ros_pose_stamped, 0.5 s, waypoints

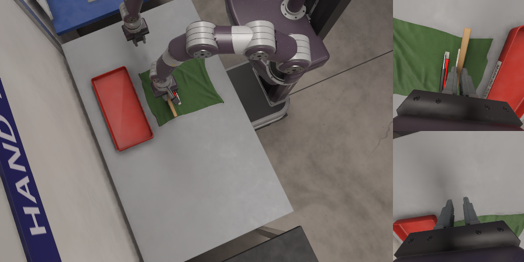R 488 -221 70, 1 1 -100, -100 -1 -1, 25. L 466 51 69, -1 7 -100, 100 1 -1, 12. Base. Camera 514 528 1462, -7 -21 -98, -93 38 -1
right_pose: {position: {x: 0.4883, y: -0.2208, z: 0.0697}, orientation: {x: -0.711, y: 0.703, z: -0.001, w: 0.006}}
right_gripper: {position: 0.0250}
left_pose: {position: {x: 0.4661, y: 0.0507, z: 0.0688}, orientation: {x: -0.702, y: -0.711, z: -0.022, w: 0.027}}
left_gripper: {position: 0.0120}
base: {forward: 0.0000, left: 0.0000, turn_left: 0.000}

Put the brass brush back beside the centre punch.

right_pose: {position: {x: 0.4882, y: -0.2216, z: 0.0693}, orientation: {x: -0.711, y: 0.703, z: -0.002, w: 0.005}}
left_pose: {position: {x: 0.4672, y: 0.0025, z: 0.0678}, orientation: {x: -0.702, y: -0.711, z: -0.026, w: 0.030}}
left_gripper: {position: 0.0000}
base: {forward: -0.0001, left: -0.0001, turn_left: 0.000}
